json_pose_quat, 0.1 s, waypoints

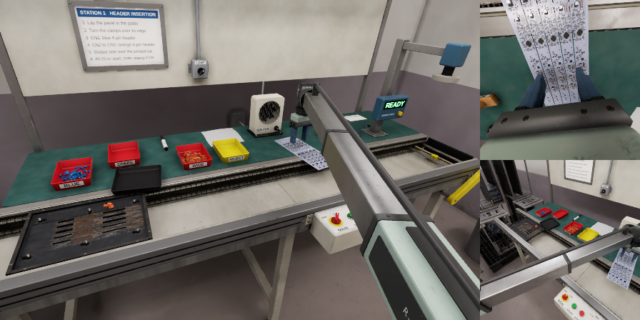R 1096 428 41, 0 0 -100, -79 61 0, 57. Camera -52 264 566, 81 31 -50, 38 -92 4
{"arm": {"position": [1.096, 0.428, 0.041], "rotation": [0.001, -0.443, 0.897, -0.001], "gripper": 0.057}}

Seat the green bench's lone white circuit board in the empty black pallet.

{"arm": {"position": [1.101, 0.432, 0.015], "rotation": [0.002, -0.442, 0.897, -0.001]}}
